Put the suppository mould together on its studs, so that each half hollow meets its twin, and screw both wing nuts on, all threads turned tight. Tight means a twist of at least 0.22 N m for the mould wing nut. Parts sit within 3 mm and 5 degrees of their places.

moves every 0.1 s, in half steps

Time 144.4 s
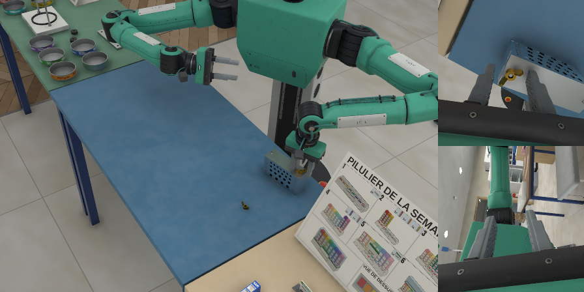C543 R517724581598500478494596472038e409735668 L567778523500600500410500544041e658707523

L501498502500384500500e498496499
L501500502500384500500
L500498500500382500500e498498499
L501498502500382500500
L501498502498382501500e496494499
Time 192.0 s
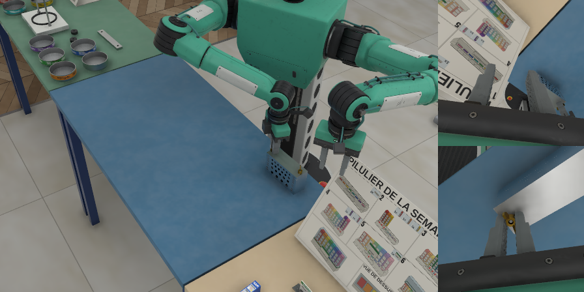C543 R548777546500600500511500401012e467696585 L575727474500600500410500544041e651690524

R501498502499612498500
R501498502498614499500
R501498502498614501500e513474502
R501498502500614500500
R501498502500612500500
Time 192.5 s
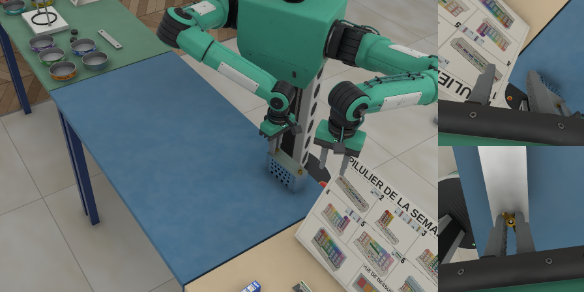C543 R548777546499600500418500443012e470689586 L575727474500600500410500544041e651690524

R501498502500612500500e518470503
R501498502499612498500
R501498502498614501500
R501498502500614500500
R501498502500610500500
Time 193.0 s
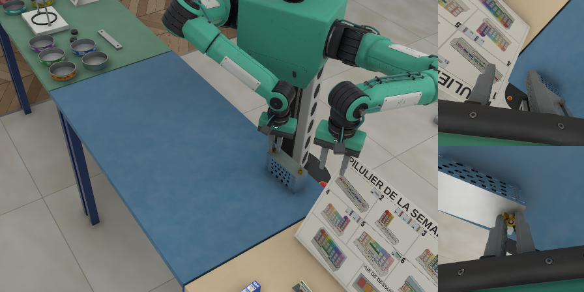C543 R548777546500600500410500543012e475681587 L575727474500600500410500544041e651690523

R499498502500598500500
R499498502500578500500
R499498502500546500500
R499498502498518501500
hold
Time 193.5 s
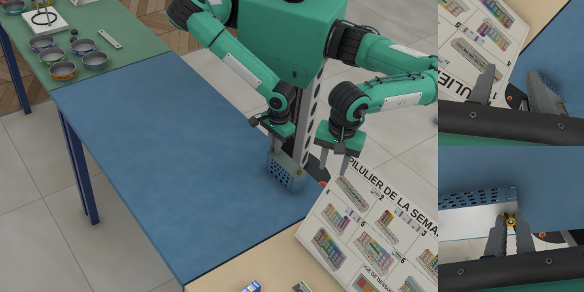C543 R548777546500600500439500579012e478676588 L575727474500600500410500544041e651690524

hold
R499498502500510500500e508494500
R499498502500518500500e511492501
R499498502500516500500
hold
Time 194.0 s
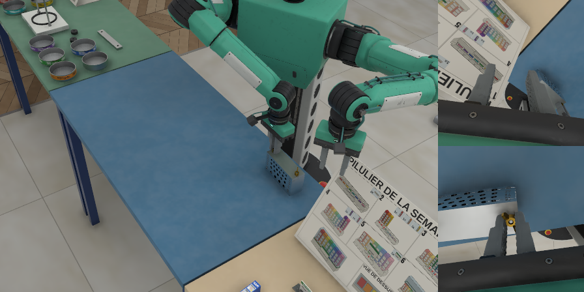C543 R548777546500600500446500584012e480674589 L575727474500600500410500544041e651690523

hold
R499498502500502500529
hold
hold
hold
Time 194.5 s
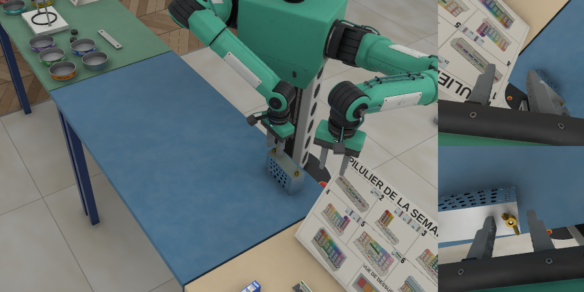C543 R548777546500600500447500585041e480674589 L574727474500600500410500544041e651690523

R499496502
R499486502
R499472502
R501452504
R501434504
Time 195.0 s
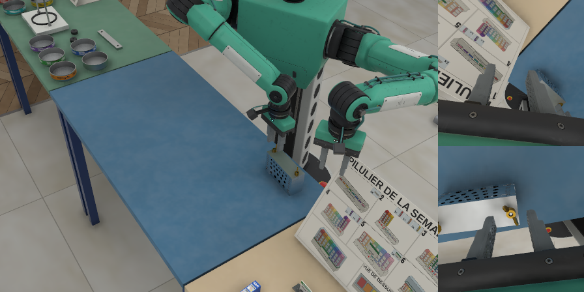C543 R548769546500600500447500585041e479671591 L575727474500600500410500544041e651690523

R499420502
R499418502
R499436502
R499460502
R501482502
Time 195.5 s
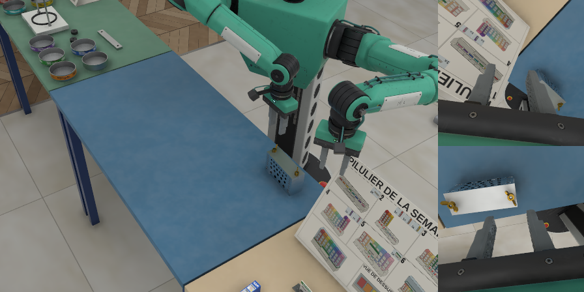C543 R548753546500600500447500585041e477664596 L575727474500600500410500544041e651690524

hold
hold
hold
hold
hold
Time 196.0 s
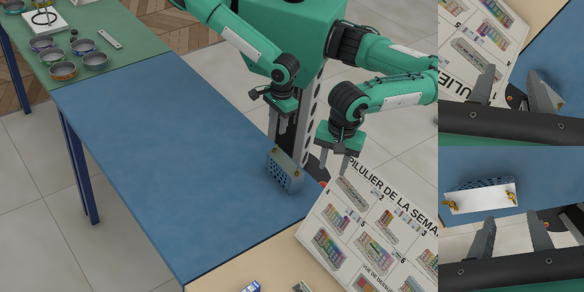C543 R548753546500600500447500585041e477664596 L575727474500600500410500544041e651690523

hold
hold
R499498502
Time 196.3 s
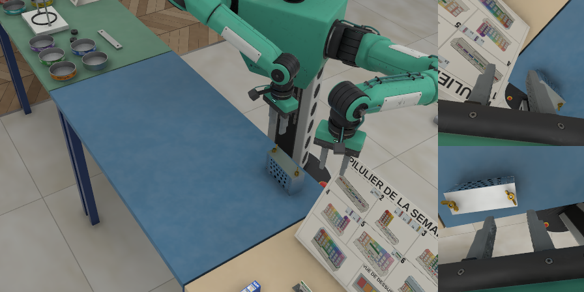C543 R548753546500600500447500585041e477664596 L575727474500600500410500544041e651690523

done
